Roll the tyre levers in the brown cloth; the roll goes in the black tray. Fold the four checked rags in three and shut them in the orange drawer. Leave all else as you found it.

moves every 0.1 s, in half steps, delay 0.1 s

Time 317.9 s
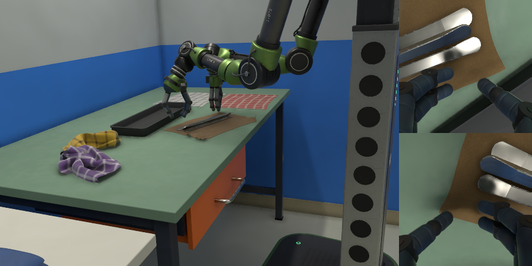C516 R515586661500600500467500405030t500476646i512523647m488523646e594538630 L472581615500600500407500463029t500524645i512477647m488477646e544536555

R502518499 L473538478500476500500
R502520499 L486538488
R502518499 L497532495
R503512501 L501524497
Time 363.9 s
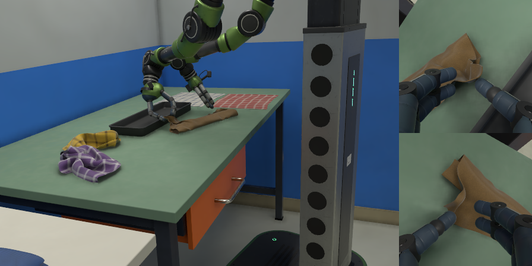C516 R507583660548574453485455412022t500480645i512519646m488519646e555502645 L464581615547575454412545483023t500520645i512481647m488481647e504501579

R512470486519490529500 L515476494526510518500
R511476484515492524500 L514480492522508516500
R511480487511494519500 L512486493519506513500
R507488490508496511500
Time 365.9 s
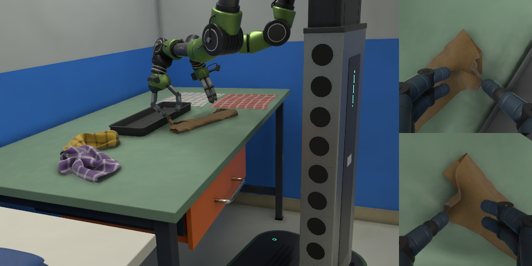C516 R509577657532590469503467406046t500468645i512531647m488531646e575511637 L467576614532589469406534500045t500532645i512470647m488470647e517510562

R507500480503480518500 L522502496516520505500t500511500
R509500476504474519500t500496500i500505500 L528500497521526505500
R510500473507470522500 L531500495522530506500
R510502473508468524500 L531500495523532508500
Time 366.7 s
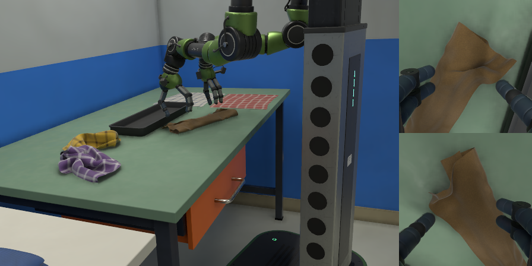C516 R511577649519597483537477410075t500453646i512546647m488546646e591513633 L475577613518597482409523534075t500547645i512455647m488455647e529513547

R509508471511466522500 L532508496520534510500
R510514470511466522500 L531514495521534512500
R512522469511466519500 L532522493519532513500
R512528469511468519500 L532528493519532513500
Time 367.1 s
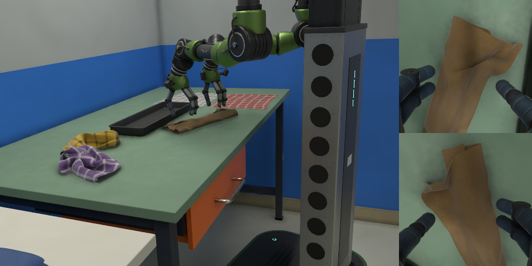C516 R512579645510599491556487418075t500453646i512546647m488546646e601513632 L479579613509599490417513554075t500547645i512455647m488455647e535513538

R511528472512472516500 L531528495516528511500
R509526476509476513500 L525526494513524511500
R506520481507482510500 L519520496509518508500
R503514488505488506500 L513514498506512505500
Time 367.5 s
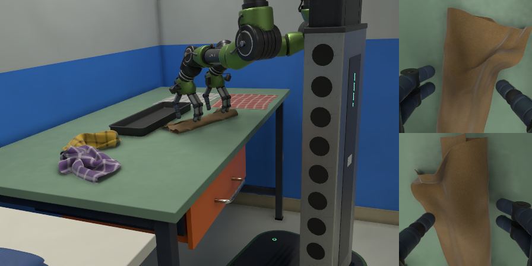C516 R513584641502600499569497427075t500453646i512546647m488546646e608513632 L484584612502600498425503567075t500547645i512455647m488455647e540512530

R502506493
hold
hold
hold
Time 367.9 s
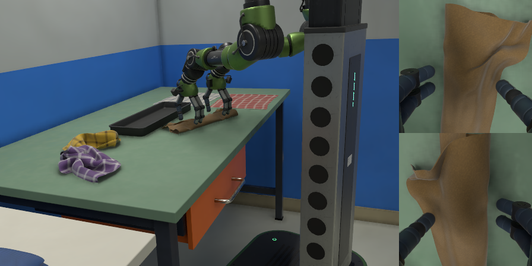C516 R513585640500600500571500430075t500453646i512546647m488546646e610512633 L485585612500600500428500570075t500547645i512455647m488455647e541512527

R502500499
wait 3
R502500499 L500500500
R502502499 L500502500
R502506499 L502506499
R500512500 L502510499
R500516500 L502516499
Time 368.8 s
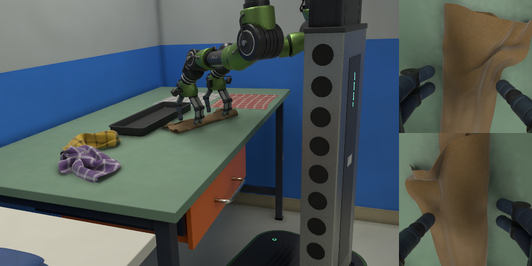C516 R513586640500600500571500430075t500453646i512546647m488546646e610512633 L485586612500600500428500569075t500547645i512455647m488455647e541512528

R500518500 L502518499
R502518499 L502518499
R502516499 L502516499
R503512500 L502512499
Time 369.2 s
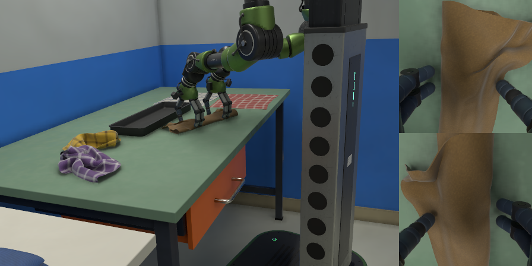C516 R513589640500600500571500430075t500453646i512546647m488546646e609512633 L485588612500600500428500569075t500547645i512455647m488455647e540512528

R500508500 L502508499
hold
R502502499
L502500499
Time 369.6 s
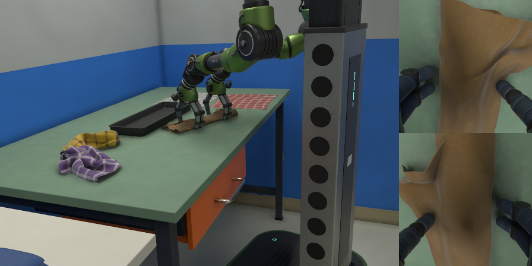C516 R513590640500600500571500430075t500453646i512546647m488546646e609513633 L485590612500600500428500569075t500547645i512455647m488455647e540512529

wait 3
R502500499 L502500499
R502502499 L502502499
R502504499 L502504499
R500504500
R500504500
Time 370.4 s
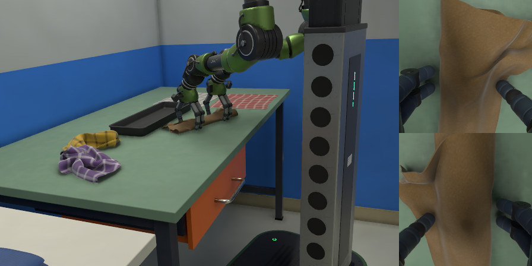C516 R513591640500600500571500430075t500453646i512546647m488546646e609513633 L485590612500600500428500569075t500547645i512455647m488455647e540512529

R500504500
L502500499
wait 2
Rt500505500i500495500m500495500 Lt500495500i500505500m500505500
hold
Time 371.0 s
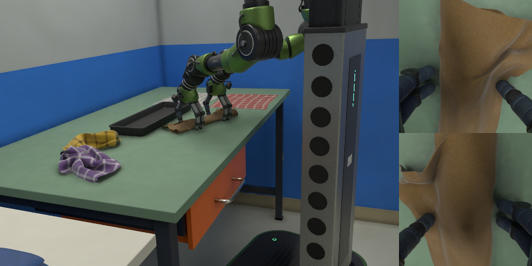C516 R513591640500600500571500430075t500454645i512546647m488545646e609513633 L485591612500600500428500569074t500546645i512455647m488455647e540512529

Rt500505500i500495500m500495500 Lt500495500m500505500
Rt500505500i500495500m500495500 Lt500495500i500505500m500505500
R504502499t500505500i500495500m500495500 Lt500495500i500505500m500505500
Rt500505500i500495500m500495500 Lt500495500i500505500m500505500
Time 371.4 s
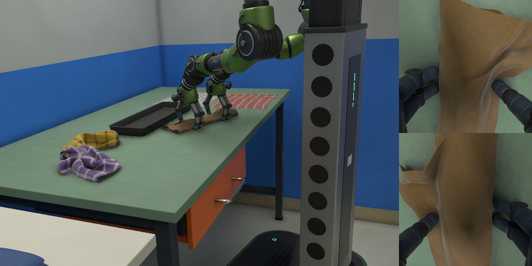C516 R513591640500600500571500430065t500458645i512541646m488540646e608513633 L485591612500600500428500569063t500541645i512461647m488461647e540512529

Rt500505500i500495500m500495500 Lt500495500i500505500m500505500
Rt500505500i500495500m500495500 Lt500495500i500505500m500505500
Rt500505500i500495500m500495500 L502502499t500495500i500505500m500505500
Rt500505500i500495500m500495500 Lt500495500i500505500m500505500
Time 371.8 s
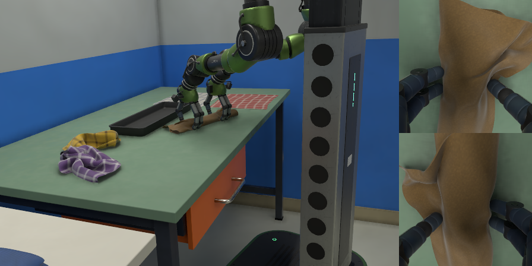C516 R513591640500600500571500430056t500463645i512537646m488536646e609513633 L485591612500600500428500569052t500535645i512466647m488466647e540512529

Rt500505500i500495500m500495500 Lt500495500i500506500m500505500
Rt500505500i500495500m500495500 Lt500495500i500506500m500506500
Rt500505500i500495500m500495500 Lt500495500i500506499
Rt500505500i500495500m500495500 L500502500t500499500i500506499m500506499
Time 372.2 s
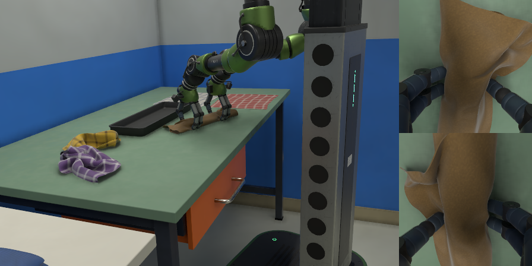C516 R513591640500600500571500430049t500467645i512533647m488533647e609513633 L485591612500600500428500570046t500532646i512469647m488469647e540512528

Rt500500501i500495500m500495500 Li500506499m500507499
Rt500499500i500495500m500495500
Ri500495500m500495500 L500500500i500506500
R501502502i500494500m500494500 Lt500499500m500506500
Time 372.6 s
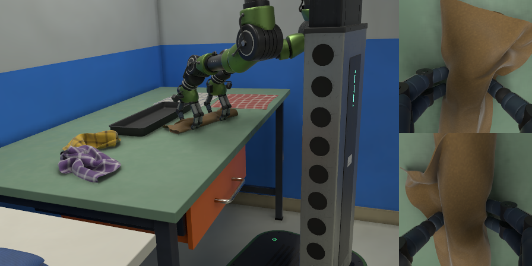C516 R513591640500600500571500430047t500467646i512531647m488530647e609513633 L485591612500600500428500570044t500533646i512472647m488472647e540512528

L500502500i500506500m500501500
Ri500494500m500494500 Lt500499500i500507500
R500502500i500494500m500494500 Li500507499
Ri500493499m500494499 Lt500496499i500504498m500505499
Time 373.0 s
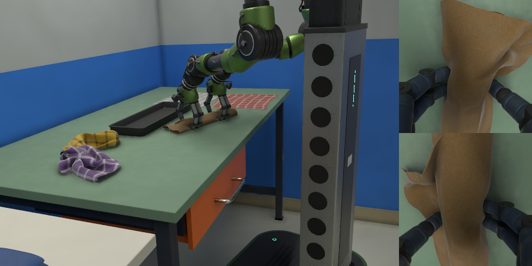C516 R513591640500600500571500430045t500465646i512528647m488528647e609513633 L485591612500600500428500569043t500534646i512474648m488472647e540512528

Rt500504500i500496499m500496499 L500500500t500490498i500508497m500509498
Rt500510498i500493498m500493498 Lt500485497i500511497m500512497
Rt500515497i500490497m500490497 L500502500t500488498i500509498m500509498
Rt500514496i500489497m500490497 Lt500492498i500507498m500507498
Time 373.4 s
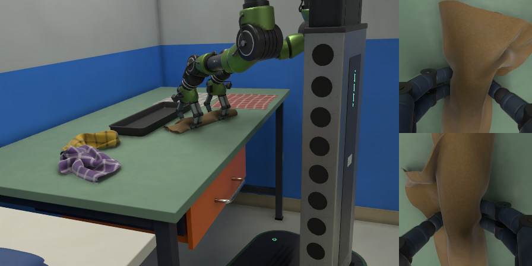C516 R513591640500600500571500430038t500469645i512524646m488524646e609513633 L485591612500600500428500569035t500529645i512478646m488476646e540512528

Rt500512497m500490497 Lt500496499i500504499m500505499
Rt500509498i500491498m500492498 Lt500497500i500504500m500504500
Rt500505500i500494499m500494500 Lt500496500i500504500m500504500
Rt500501501i500497500m500497501 L501500502t500495499i500505499m500505499
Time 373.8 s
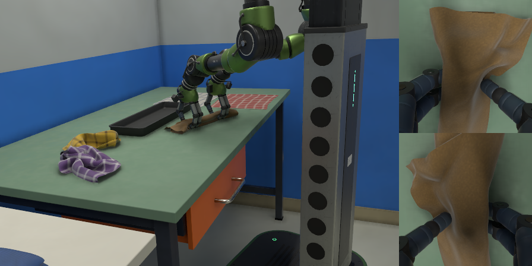C516 R513591640500600500571500430029t500474644i512521646m488520645e609513633 L485591612500600500428500569031t500527645i512479646m488479646e540512529

Rt500502500m500497500 Lt500493498i500507498m500507498
Rt500504499i500495499m500495499 L500502500t500492498
Rt500506499i500494499 Lt500495499i500505499m500505499
Rm500494499 Lt500496499i500504499m500504499
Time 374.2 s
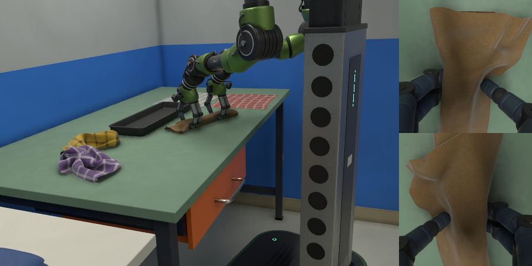C516 R513591640500600500571500430031t500473645i512521646m488521646e609513633 L485590612500600500428500569030t500527645i512480646m488479646e540512529

Rt500507498i500493498m500493498
Rt500508498i500492498m500493498 Li500505499
Rt500508498m500493498 Lt500495499m500505499
Lt500494499i500505499
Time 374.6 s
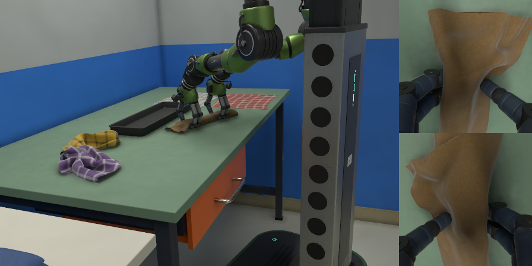C516 R513591640500600500571500430028t500474644i512520646m488519646e609513633 L485591612500600500428500569029t500526644i512481646m488480646e540512529

Rt500504500i500496499m500496499 Li500506499m500506499
Lt500493498i500507498m500506498
Rm500496499 Lt500495499i500505499m500505499
Ri500495499 Lt500496500i500504499m500503499
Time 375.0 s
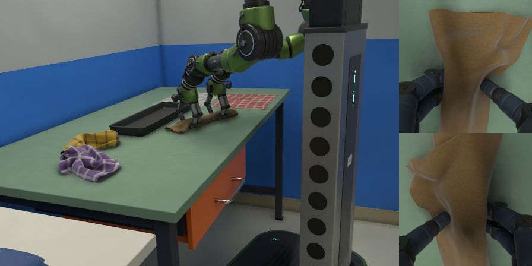C516 R513591640500600500571500430029t500474645i512520646m488519646e609513633 L485591612500600500428500569028t500526644i512481646m488480646e540512529

Rt500506499i500494499m500495499 Lm500503499
Rt500507498m500494498 Lt500496499i500504499m500504499
Ri500493498
R503504500t500505499i500495499m500496499 Lt500495499
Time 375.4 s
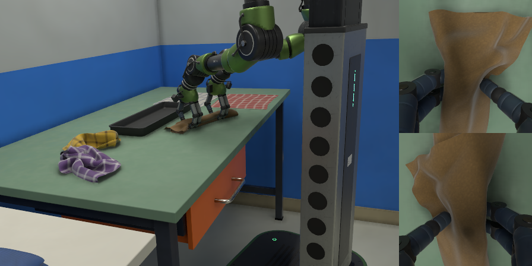C516 R513591640500600500571500430028t500474645i512519647m488519646e609513633 L485591612500600500428500569028t500526645i512481646m488480646e540512529

Lt500494499i500505499m500505499
Lt500495499i500504499m500504499
hold
hold
hold
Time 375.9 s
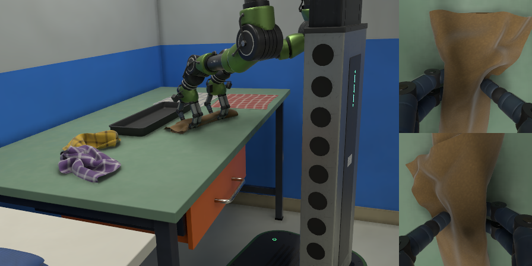C516 R513591640500600500571500430029t500473645i512520647m488520646e609513633 L485591612500600500428500569029t500527645i512481646m488480646e540512529

hold
hold
hold
Rm500495499
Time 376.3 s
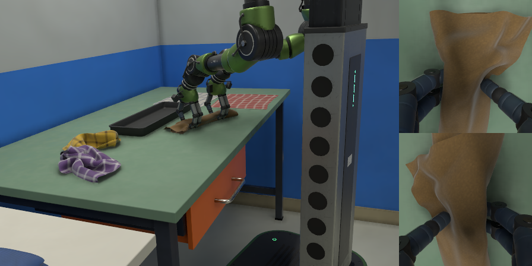C516 R513591640500600500571500430029t500473645i512520647m488520646e609513633 L485591612500600500428500569029t500527645i512481646m488480646e540512529

Lt500494499i500505499m500505499
Lt500495499
Li500505499m500505499
hold
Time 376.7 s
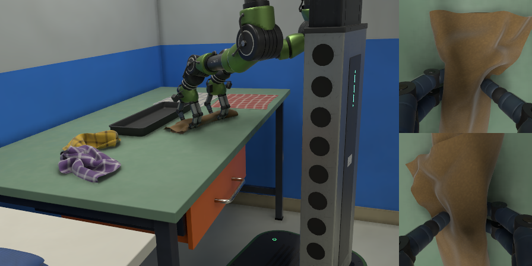C516 R513591640500600500571500430030t500473645i512520647m488520647e609513633 L485590612500600500428500569030t500527645i512480646m488480647e540512529

hold
hold
hold
Rt500506499 Lt500494499
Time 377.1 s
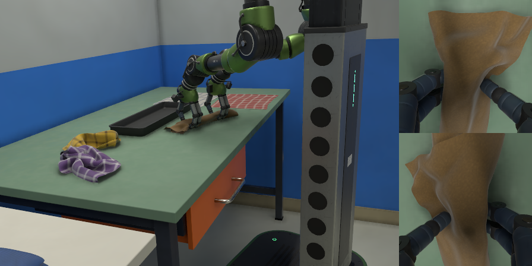C516 R513591640500600500571500430028t500474645i512519647m488519646e609513633 L485591612500600500428500569028t500526645i512481646m488481646e540512529

Rm500495499 Li500504499m500504499
Rt500507498i500494498 Lt500494499i500505499m500505499
Rt500508498i500493498m500494498 Lt500492498i500506498m500506498
Rt500507498i500494498 Lt500494499i500505499m500505499
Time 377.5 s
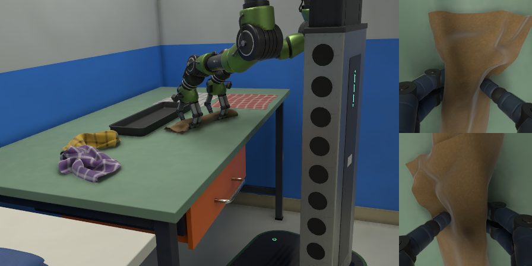C516 R513591640500600500571500430028t500474645i512519647m488519646e609513633 L485591612500600500428500569029t500527645i512481646m488481647e540512529

Rt500505499i500495499m500496499 Lt500495499i500504499m500504499
hold
Rt500506499
hold
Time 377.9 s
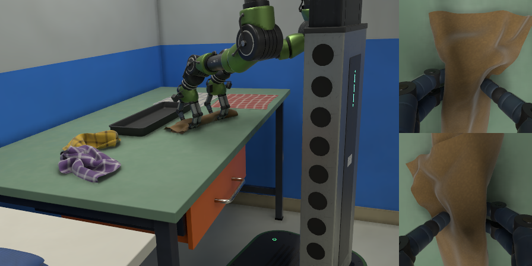C516 R513591640500600500571500430030t500473645i512520647m488519646e609513633 L485590612500600500428500569030t500527645i512480646m488480647e540512529

hold
hold
Rt500507498
Rt500506499
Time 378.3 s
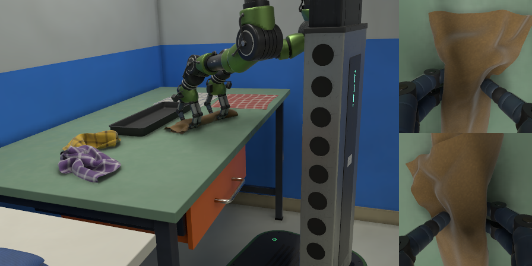C516 R513591640500600500571500430030t500473645i512520647m488520647e609513633 L485590612500600500428500569030t500527645i512480647m488480647e540512529

hold
hold
hold
hold
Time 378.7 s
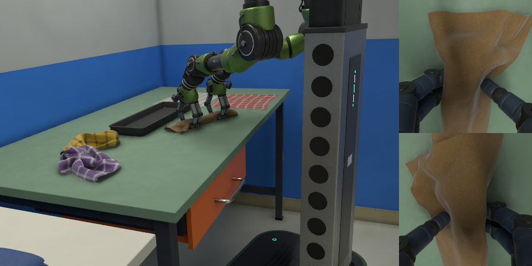C516 R513591640500600500571500430030t500473645i512519647m488519647e609513633 L485591612500600500428500569030t500527645i512480646m488480647e540512529

hold
Rm500495499
Rt500506499 Lt500494499i500505499
Lm500505499
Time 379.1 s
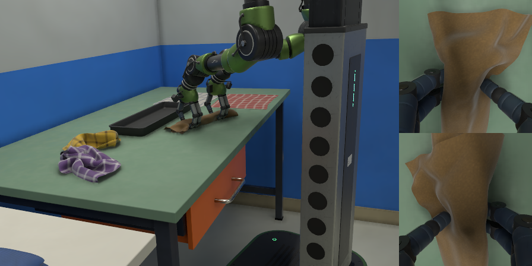C516 R513591640500600500571500430028t500474645i512519647m488518646e609513633 L485591612500600500428500569028t500526645i512481646m488481647e540512529

Lt500495499
Rt500506499i500495499m500495499 Lt500494499i500505499m500505499
Rt500507498i500494498
Lt500493498i500506498m500506498
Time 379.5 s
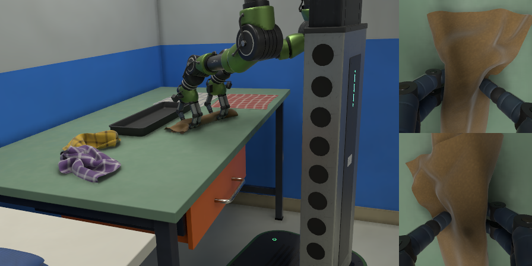C516 R513591640500600500571500430027t500474645i512519647m488518647e609513633 L485591612500600500428500569027t500525645i512482646m488481647e540512529

Rt500506499i500495499m500495499 Lt500492498i500507498m500507498
Lt500495499i500504499m500504499
hold
hold
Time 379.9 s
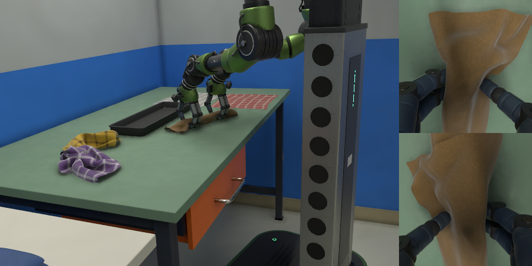C516 R513591640500600500571500430029t500473646i512519647m488519647e609513633 L485590612500600500428500569028t500526645i512481646m488481647e540512529

Rt500507498i500494498
hold
hold
hold
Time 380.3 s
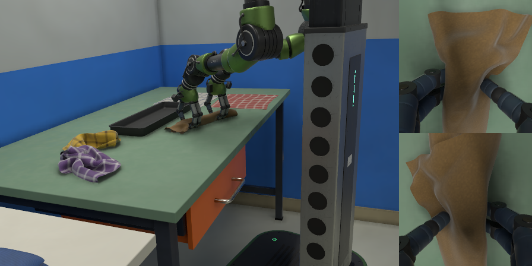C516 R513591640500600500571500430030t500472645i512520647m488519647e609513633 L485590612500600500428500569029t500527645i512480647m488480647e540512529

hold
hold
hold
hold
